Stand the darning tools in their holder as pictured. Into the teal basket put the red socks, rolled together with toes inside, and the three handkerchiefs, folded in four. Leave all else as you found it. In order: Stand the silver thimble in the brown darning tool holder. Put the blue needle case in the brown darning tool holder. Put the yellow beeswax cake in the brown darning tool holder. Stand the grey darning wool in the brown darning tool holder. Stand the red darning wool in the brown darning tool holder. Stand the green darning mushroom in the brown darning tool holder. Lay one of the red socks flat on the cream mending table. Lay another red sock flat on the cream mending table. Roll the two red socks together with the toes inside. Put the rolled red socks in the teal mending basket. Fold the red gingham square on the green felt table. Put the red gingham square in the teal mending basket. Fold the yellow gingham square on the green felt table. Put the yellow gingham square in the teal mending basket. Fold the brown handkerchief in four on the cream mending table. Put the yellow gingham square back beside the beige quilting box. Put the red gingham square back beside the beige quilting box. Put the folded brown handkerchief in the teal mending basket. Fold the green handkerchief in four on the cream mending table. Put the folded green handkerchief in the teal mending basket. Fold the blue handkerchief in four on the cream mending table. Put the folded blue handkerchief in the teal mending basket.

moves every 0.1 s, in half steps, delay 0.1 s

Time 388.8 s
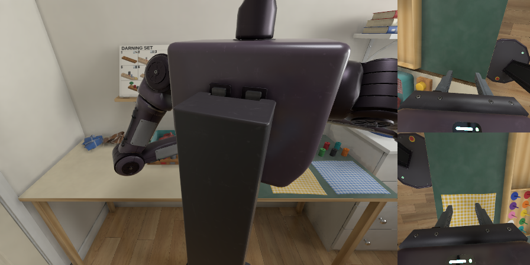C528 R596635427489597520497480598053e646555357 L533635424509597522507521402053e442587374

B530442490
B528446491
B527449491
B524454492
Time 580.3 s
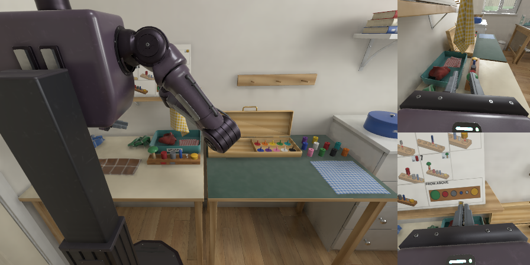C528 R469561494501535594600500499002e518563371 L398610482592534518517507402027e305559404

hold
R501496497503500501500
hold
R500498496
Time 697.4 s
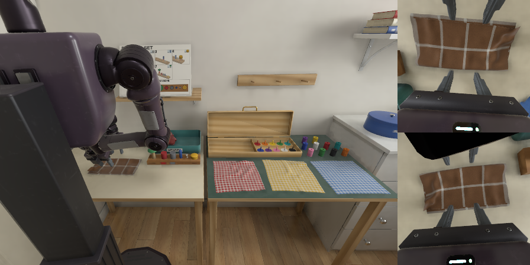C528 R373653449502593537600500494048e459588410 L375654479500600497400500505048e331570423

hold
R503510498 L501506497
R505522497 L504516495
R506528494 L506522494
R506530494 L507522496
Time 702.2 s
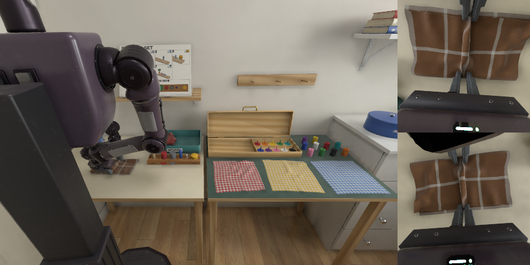C528 R374666448502593537600500494005e457589408 L377667478500600497400501506013e335572422

hold
hold
R503504498499500498495 L499502498
hold
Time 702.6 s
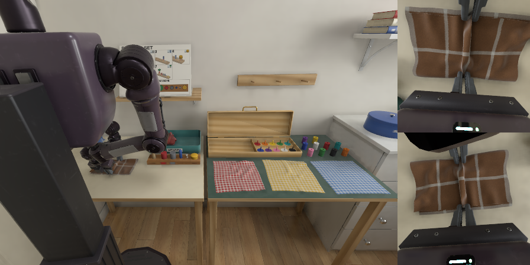C528 R374666448502593538600500494007e457589408 L377667478500600497400501506006e335572422

hold
hold
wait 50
R503502498 L499500498
R503498498 L499496498
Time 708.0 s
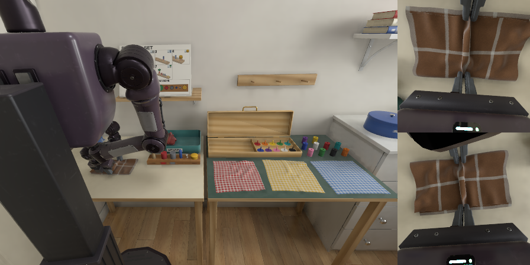C528 R374666448503593538600500494003e457589408 L377667478500600497400501506006e335572422

R502494499 L499490498
R502488499 L501486497
R502488499 L501488497501500502495
hold
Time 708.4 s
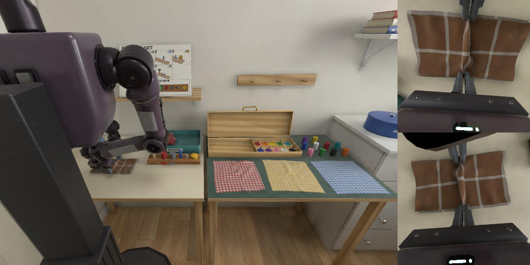C528 R375665448503593537600500494003e458589408 L376665478500600497400500506005e334572422

L501498497500500500500
L502498499
hold
hold
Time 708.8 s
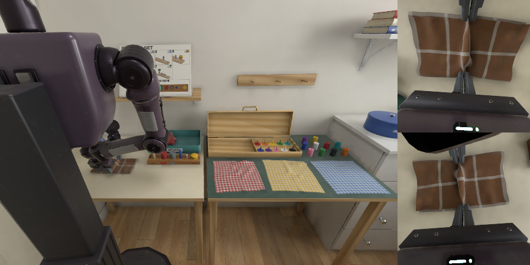C528 R375664448503593537600499494003e458589408 L376665478500600497400500506002e334572422

R501498497
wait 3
L501498497
R502490499e500490500 L501490497e504490500
R501474497e500474500 L501474497e505474501
R499462498e498462501 L501460497e504460502
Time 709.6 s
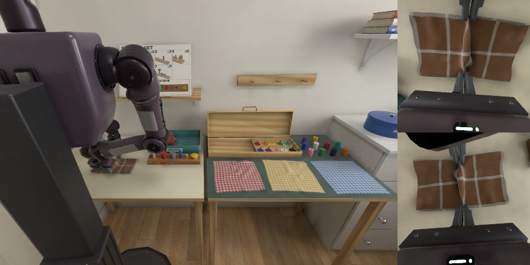C528 R375663448503593537600499494003e458588408 L376664478500600497400500506002e334571422

R501458497e497458499 L501458497e504456502
R501464497e499464498 L501466497e506462503
R501480497e499480498 L501480497e505476504
Le504492502
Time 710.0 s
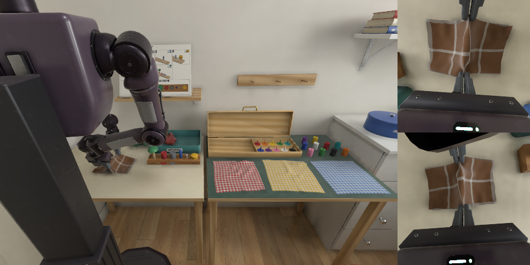C528 R375655448503593537600500494003e458580408 L376656478500600497400500506002e334563422

hold
hold
hold
hold
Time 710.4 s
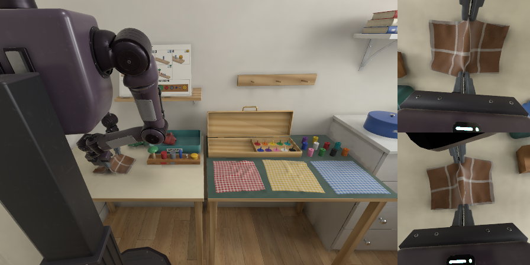C528 R375655448503593537600499494003e458579408 L376655478500600497400500506002e334562422

hold
hold
Re503496512
Re506492522
Re503492521
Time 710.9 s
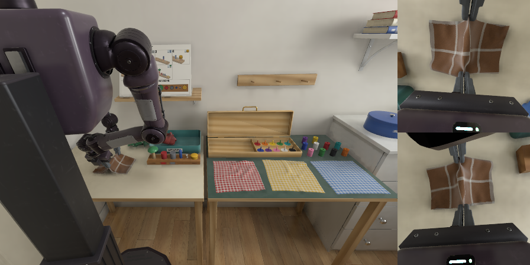C528 R375655448503593537600499494003e458579410 L376655478500600497400500506002e334562422

Re501494518
hold
hold
hold
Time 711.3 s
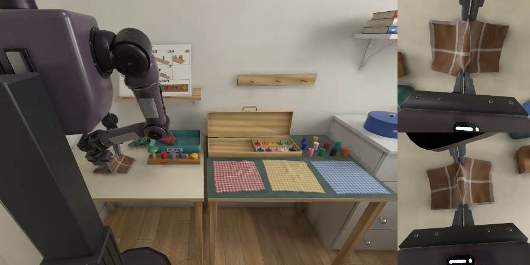C528 R375655448503593537600499494003e459577414 L376655478500600497400500506002e334562422

R502474499501502502500 L501472497
R502450499 L501448497
R502442499 L501440497
R501442497 L501442497
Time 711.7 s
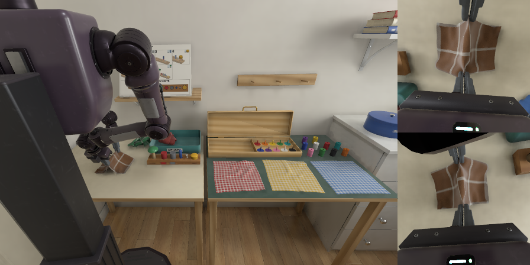C528 R375649448502593537600500493003e461577413 L376650478500600497400500506002e332562422

R506442499500494500500 L502442499500496500500
R514446496501488497500 L502444499499488498500e481464527
R525454495500480496500 L501452495498478497500e471452533
R533462497500474496500 L500462493498470497500e470460524
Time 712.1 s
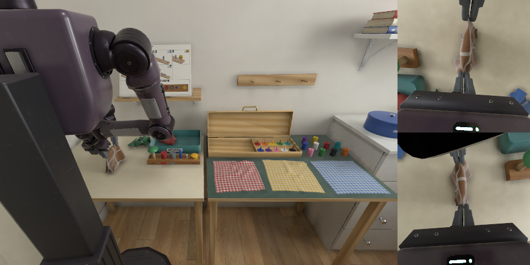C528 R376637447501593538600500498003e465577413 L377637478501600497400501502002e329558424

R537472497500470496500 L503472489500468496500e476478510
R537480497501468495500 L503478489500468496500e479488501
R536484498500468496500 L503482489499466494500e481490500
R535486500499470494500 L502486487499466494500e478490499
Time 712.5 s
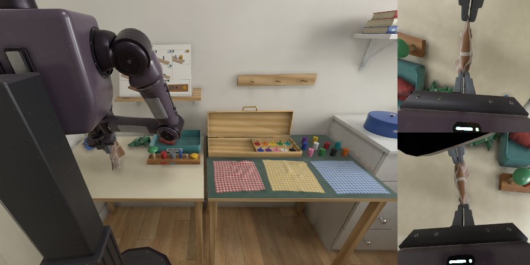C528 R384630447496593537598496520003e474577410 L377631476505600498402504479002e322553427

R534488499498470492500 L504488486501468495500e478490499
R532490500498470492500 L504488486501468495500e477488497
R533492501498468492500 L504488486499466494500e478488499
R534492503499468494500 L504490486499466494500e479490496
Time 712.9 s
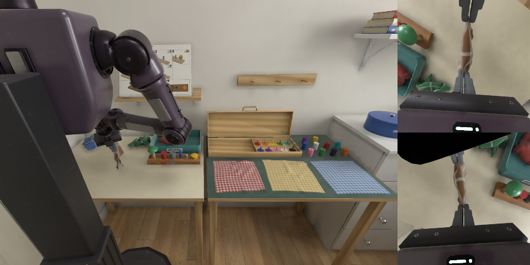C528 R391628447492594534590492542002e481577402 L377628474509600500411508455002e317550426

R533492504499470494500 L505492485501468495500e478490494
R533492504498470492500 L506492483501468495500e478488494
R531494505499470491500 L506494483501466495500e478490494
R531494505500470493500 L505494481501466495500e478490494
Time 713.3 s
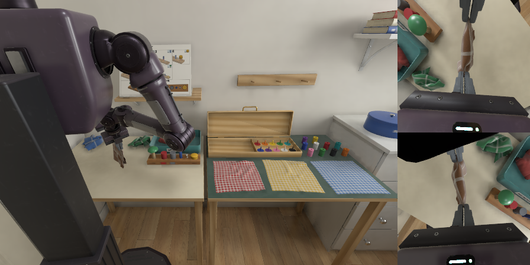C528 R398626449489595530577489563002e483578392 L378627471513599503426512434002e312548425

R529494506500468493500 L508494482501468495500e482498490
R527496507500468493500 L509494481503468494500
R528496509502470492500 L510496478503466494500
R527496507502470492500 L511496480504466495500
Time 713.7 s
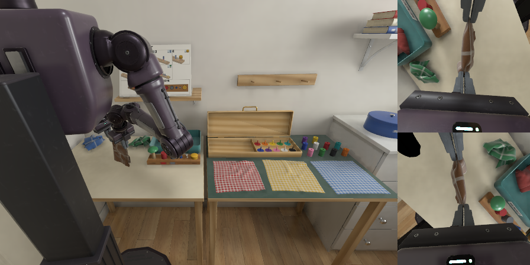C528 R405625450487595528559485579002e481579385 L380626467517598508446516418002e307548422

R526496508502468492500 L510496478502468496500
R526498508502468492500e474508495 L511496480502468496500
R525498511502470492500e479506501 L513496478504466495500
R523496512503470494500e482504501 L515496477504466495500
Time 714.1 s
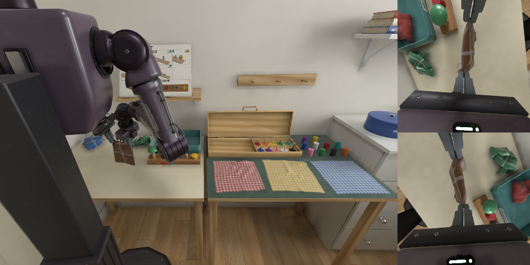C528 R410624452486596526537481591002e478580381 L382625463517597514469519407002e305551418

R522498510503470494500e483504499 L515496477505468497500
R522498510503468494500 L516498476505468497500
R519498509504468495500 L519498477505468497500
R518498510506470499500 L519498477504466500500
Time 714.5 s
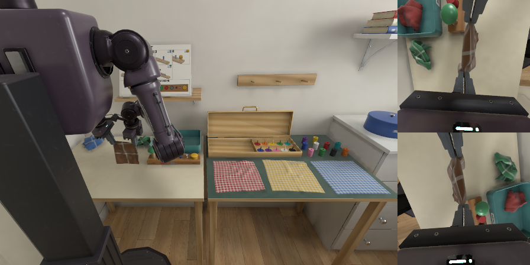C528 R416624455485596525514477596002e474581381 L385624458515596522494523403002e305554414

R519498512504468500500 L519498477505466501500
R519498512505468501500 L521498476505468501500
R518498510505468501500 L522498475504468502500
R515498510505468501500 L523498477504466502500e545516517
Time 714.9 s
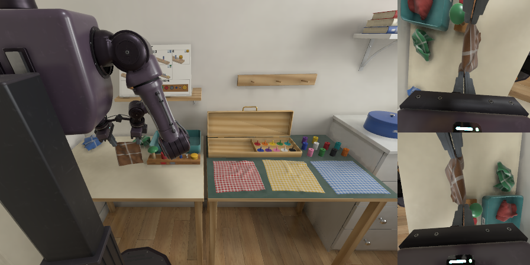C528 R419624458479595524491473596002e481579385 L390624454509595529518527405002e311559414

R513498511505470501500e537484527 L525498479505466501500e547492540
R512500509504472502500e544480532 L523498480504470500500e545452576
R508500505503482501500e529484522 L511500487503480501500e530448566
Le513472530
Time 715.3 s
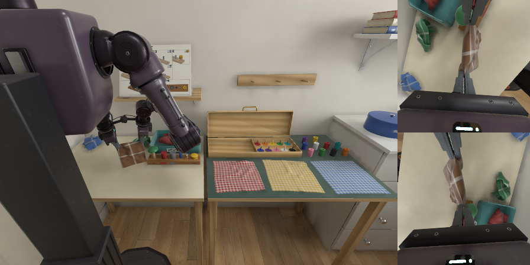C528 R422624461473594522469470590002e490575390 L395624449501594534540530414002e321557423

R498498497500498500500
hold
L498498497500500500500
R499498498 L499498498
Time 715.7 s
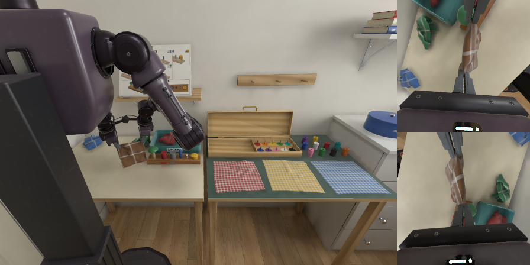C528 R423624461472594521466469589002e491575391 L395624449499594534543531415002e322553426

hold
hold
hold
hold
